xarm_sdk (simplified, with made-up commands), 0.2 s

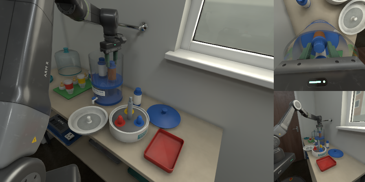R 389 544 992, 0 0 -100, -84 -54 0, 47. Base. Camera 230 -166 1297, 35 76 -55, 93 -37 8
arm.set_servo_cartesian([388.7, 543.9, 992.2, -179.8, 0.1, -57.4])
arm.set_gripper_position(362)
base.move(0.0, 0.0, 0.0)

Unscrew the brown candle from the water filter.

arm.set_servo_cartesian([388.4, 544.4, 992.4, -179.9, 0.0, -57.4])
arm.set_gripper_position(53)
base.move(-0.1, 0.0, 0.0)
